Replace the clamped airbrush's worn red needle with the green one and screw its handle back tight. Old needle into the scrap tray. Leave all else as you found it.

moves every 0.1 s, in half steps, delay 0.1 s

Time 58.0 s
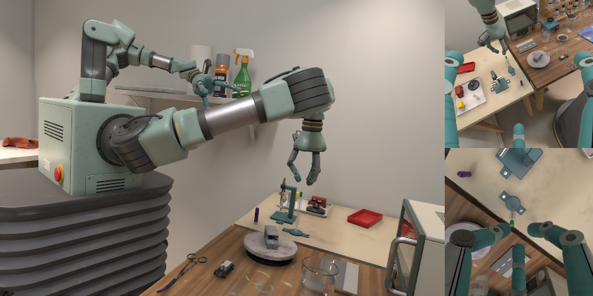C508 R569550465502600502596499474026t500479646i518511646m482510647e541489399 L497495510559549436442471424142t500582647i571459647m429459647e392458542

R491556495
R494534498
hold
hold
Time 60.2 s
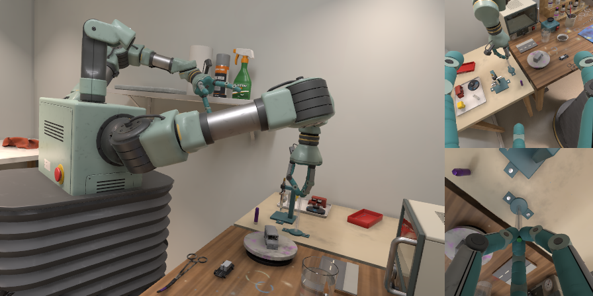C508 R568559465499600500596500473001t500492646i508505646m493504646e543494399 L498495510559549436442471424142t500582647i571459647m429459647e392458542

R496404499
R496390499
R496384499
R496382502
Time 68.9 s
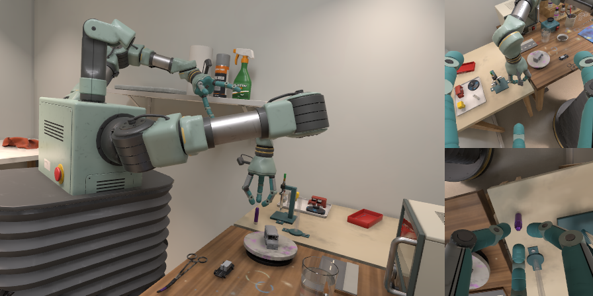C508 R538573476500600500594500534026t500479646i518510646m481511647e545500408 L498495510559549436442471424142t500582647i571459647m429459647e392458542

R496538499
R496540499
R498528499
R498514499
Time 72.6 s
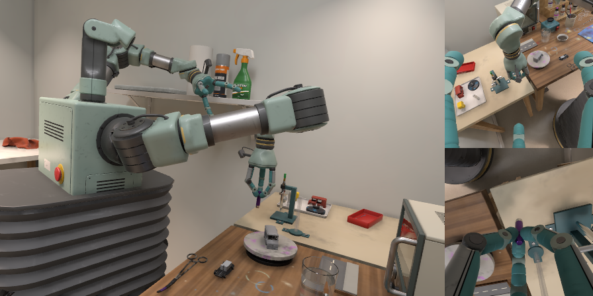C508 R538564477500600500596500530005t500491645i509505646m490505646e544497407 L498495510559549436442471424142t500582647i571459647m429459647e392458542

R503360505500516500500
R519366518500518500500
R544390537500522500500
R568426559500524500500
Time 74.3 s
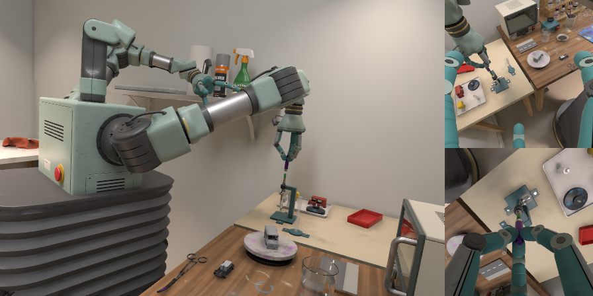C508 R562538496500600500600500500005t500491645i509505646m490505646e536485430 L497495511559549436442471424142t500582647i571459647m429459647e392458542

R497526498
R497532498
R498538499
R498536499
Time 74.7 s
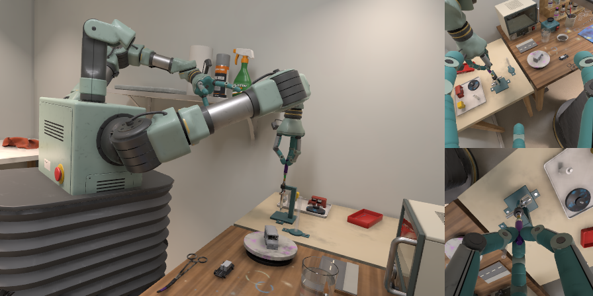C508 R561542496500600500600500500005t500491645i509505646m490505646e537487429 L497495510559549436442471424142t500582647i571459647m429459647e392458542

R498532499
R496520499
R496510499
hold
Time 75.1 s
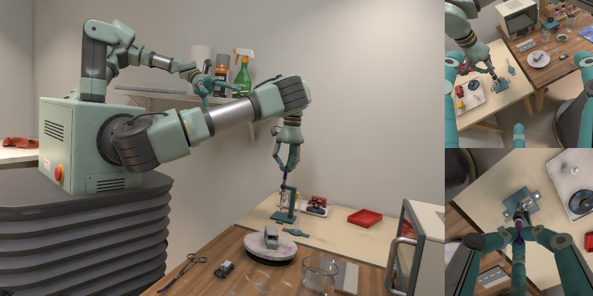C508 R561548496500600500600500500005t500490646i509505645m491505646e539490429 L497495511559549436442471424142t500582647i571459647m429459647e392458542

hold
hold
R498496499500530500500
R498494499500560500500
R498494499500596500500
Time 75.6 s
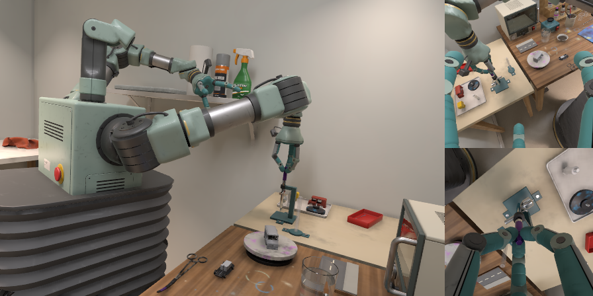C508 R561548496500600500600500497005t500490646i509505645m491505646e539490429 L497495510559549436442471424142t500582647i571459647m429459647e392458542

R498494499500620500500
R498494499500634500500
R498494499500640500500
R498494499500642500500
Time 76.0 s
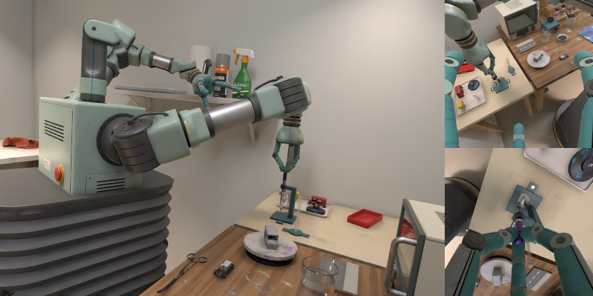C508 R561548496500600500581500441005t500490646i509505646m491505646e539491429 L498495511559549436442471424142t500582647i571459647m429459647e392458542

R498496499500642500500
R498496499500642500500
R498496499500642500500
R498496499500642500500
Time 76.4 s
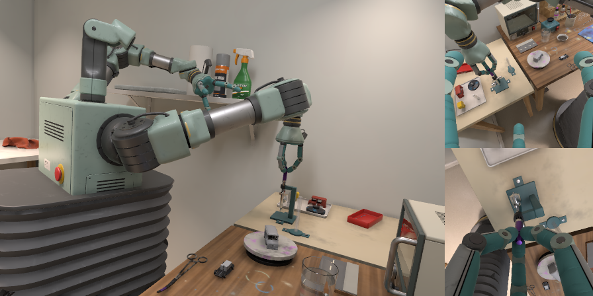C508 R561548496500600500515500401005t500490646i509505646m490505646e539492429 L497495510559549436442471424142t500582647i571459647m429459647e392458542

R497496498500644500500
R497496498500644500500
R497496498500642500500e498500509
R497496498500642500500
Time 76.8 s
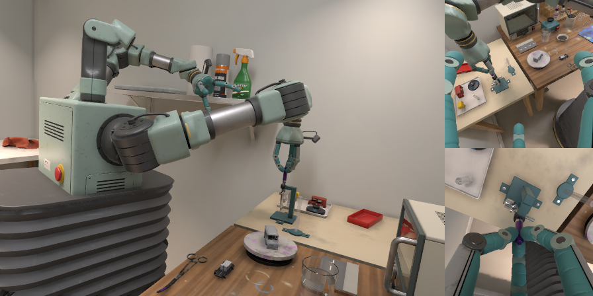C508 R562548496500600500440500420005t500490646i509505646m491505646e540493429 L498495510559549436442471424142t500582647i571459647m429459647e392458542

R496496499500642500500
R496496499500644500500
R497496500500644500500
R497496500500642500500
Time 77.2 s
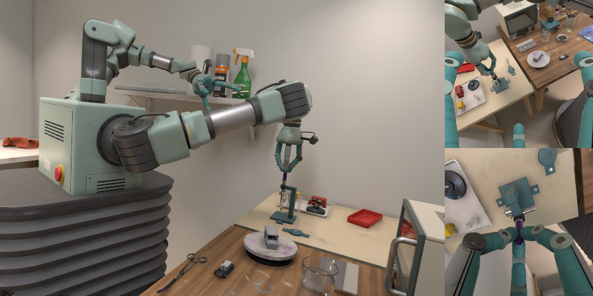C508 R562548496500600500401500487005t500490646i509505646m491505646e540493428 L498495510559549436442471424142t500582647i571459647m429459647e392458542

R497496500500642500500
R497498500500642500500
R497498500500644500500
R497498500500644500500
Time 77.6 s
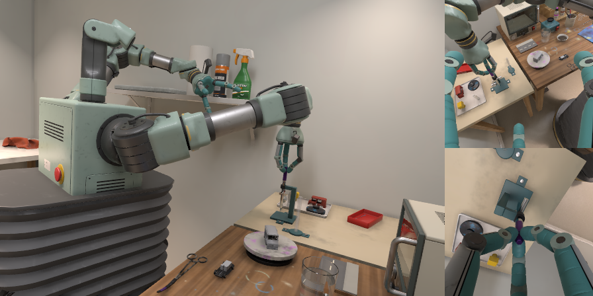C508 R562548496500600500421500562005t500490646i509505646m491505646e541495428 L497495510559549436442471424142t500582647i571459647m429459647e392458542

R497498500500642500500
R497498500500642500500
R497498500502640501500
R498498499502626501500i478489485
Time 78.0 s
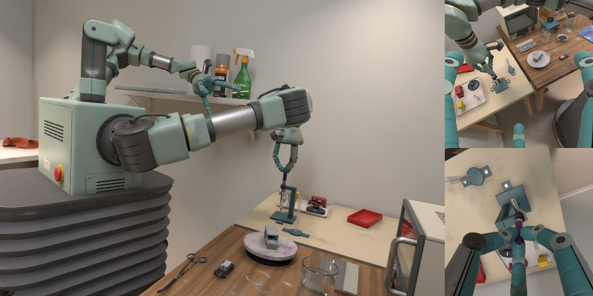C508 R561548496500600500489500599005t500490646i509505646m491505646e541496429 L497495510559549436442471424142t500582647i571459647m429459647e392458542

R498498499500604500500
R497498500500568500500
hold
hold
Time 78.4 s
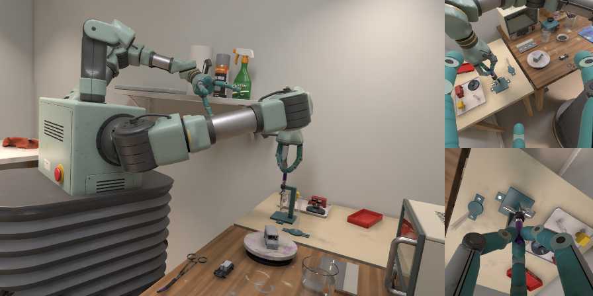C508 R561548496500600500549500587005t500490646i509505646m491505646e542498428 L497495510559549436442471424142t500582647i571459647m429459647e392458542

hold
hold
hold
R498496499t500509495i489494493m512493493
R498496499500494500500t500501500i499500500m501500500
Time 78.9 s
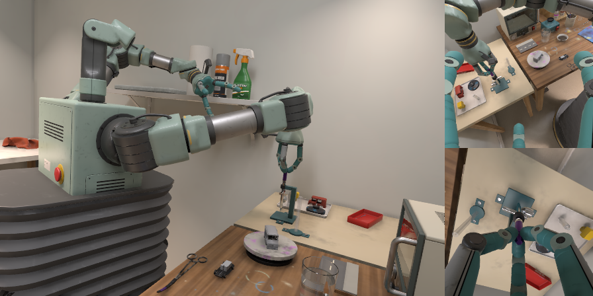C508 R561548496500600500554500584005t500490646i509505646m491505646e542498428 L497495510559549436442471424142t500582647i571459647m429459647e392458542

R498494499500470500500t500498500i501501500m499501500
R498496499500442500500t500497500i502501500m498501500
R497496500500408500500t500497499i503502499m497502499
R497496500500382500500t500495500i504502500m496503500
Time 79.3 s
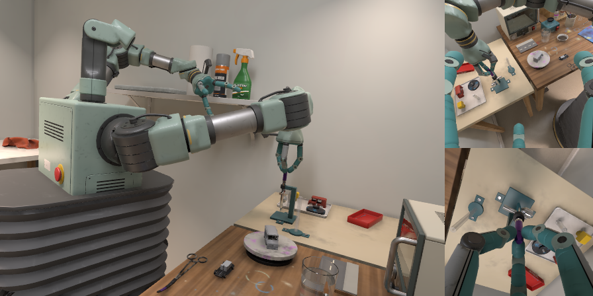C508 R561548496500600500543500590009t500488646i511506646m489506646e542498428 L497495511559549436442471424142t500582647i571459647m429459647e392458542

R497496500500368500500t500495500i504502500m496503500
R498498499501362498500i503502501
R497498498501360498500
R497498498501358498500
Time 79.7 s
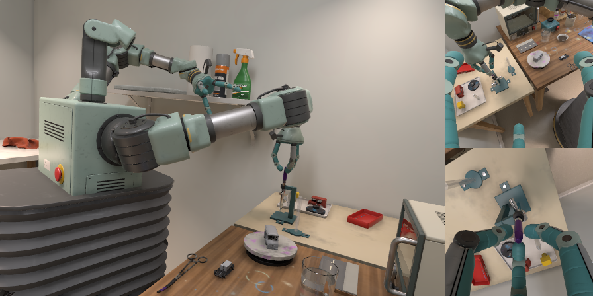C508 R562548496499600500476500597019t500482646i515509646m485509646e541496429 L497495510559549436442471424142t500582647i571459647m429459647e392458542

R497496498498358499500
R498498499498358499500
R497496500500360500500
R497498500500360500500
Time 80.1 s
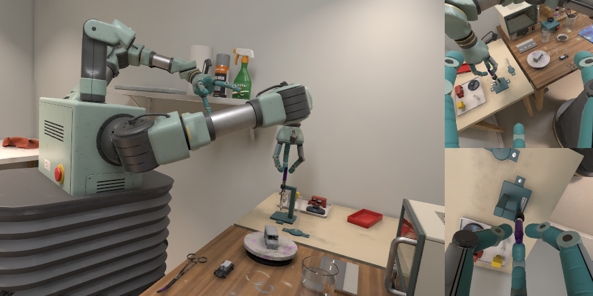C508 R562548496500600500414500551020t500482646i515509646m484509646e540494429 L497495510559549436442471424142t500582647i571459647m429459647e392458542

R496496499500360500500
R497498498501358498500
R497496498501358498500
R498498499500358500500
